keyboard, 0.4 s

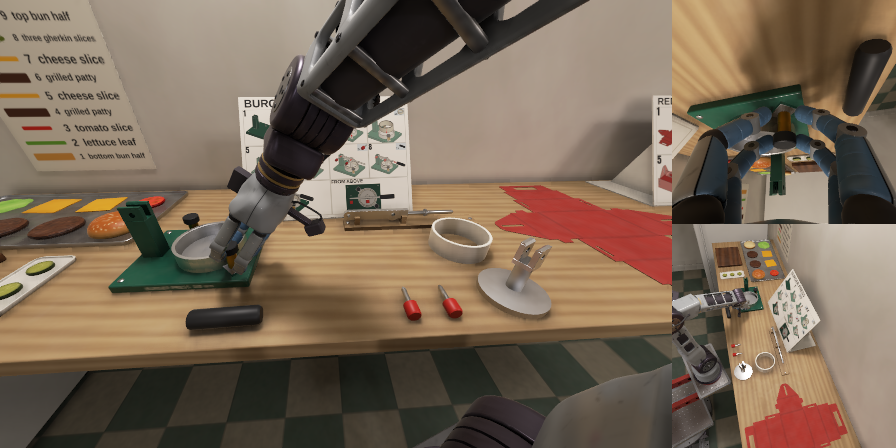R -159 234 303, -54 84 8, -16 -1 -99, 25, tips 18 -21 147, 18 20 147, -18 19 146, -18 -19 146. Base. Head -21 31. Camera 291, 0 51 86, 100 0 0

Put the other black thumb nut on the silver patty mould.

> z15 thumb 0 -3 0 index 0 3 0 middle 0 15 4 ring 0 -15 5
